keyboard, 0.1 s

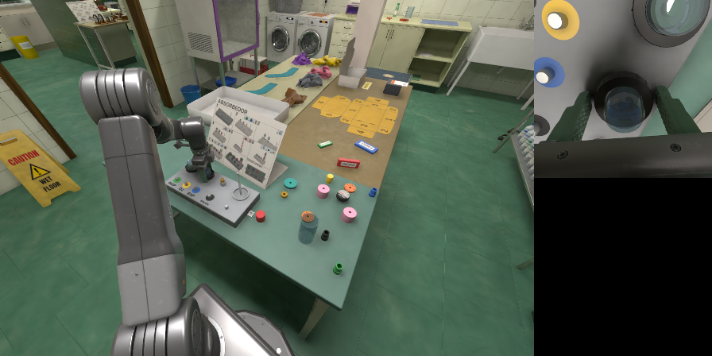R -256 634 656, 0 100 0, 6 0 100, 68. Base. Head -52 45. Camera 696, 0 71 70, 100 0 0

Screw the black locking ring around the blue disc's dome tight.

> q12
